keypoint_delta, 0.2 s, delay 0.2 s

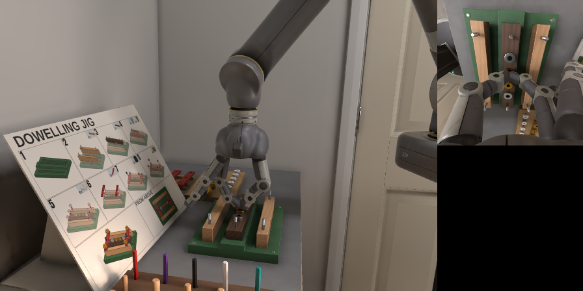R 52 304 767, 0 100 -1, -98 0 21, 0, tips 0 -10 174, 30 106 171, 0 5 175, -30 96 176. Base. Camera 1243, 0 23 97, 100 -2 0

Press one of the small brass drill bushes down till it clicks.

R501517499504500501496500502t500535477i500502499m500451462r500500500 B500500500
